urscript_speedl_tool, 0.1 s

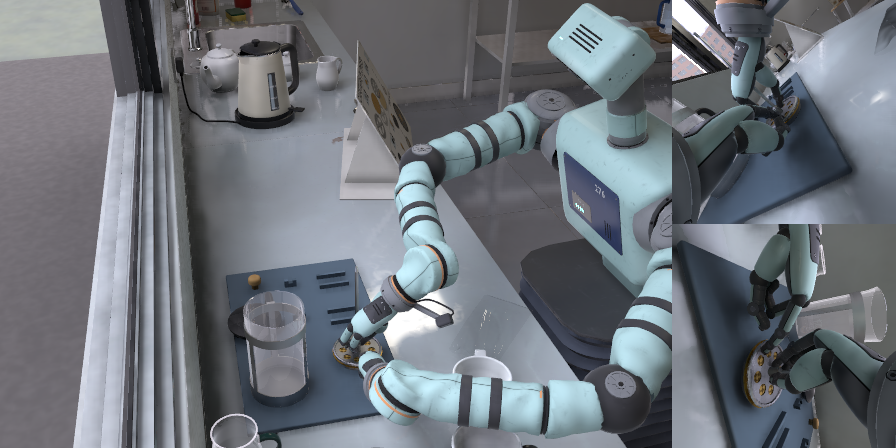R 20 851 993, -25 89 38, -84 0 -54, 5, tips 12 30 104, 20 48 105, 6 48 105. L 42 879 911, -7 94 33, 37 33 -87, 0, tips 28 -66 79, 24 -92 102, 5 -34 54. Base. Camera 889, -1 52 85, 100 2 0

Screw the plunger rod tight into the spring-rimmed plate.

speedl(in_tool([0.000, 0.000, 0.000, -0.04, 0.01, -0.08]), a=5) # right
rq_move(255) # right
set_thumb([-0.012, -0.038, 0.011]) # right
set_index([0.005, 0.012, 0.001]) # right
set_middle([-0.001, 0.011, 0.005]) # right
speedl(in_tool([0.000, 0.000, 0.000, 0.00, 0.00, 0.00]), a=5) # left
rq_move(255) # left
set_thumb([0.000, 0.000, 0.000]) # left
set_index([0.000, 0.000, 0.000]) # left
set_middle([0.000, 0.000, 0.000]) # left
set_base([0.000, 0.000, 0.00])
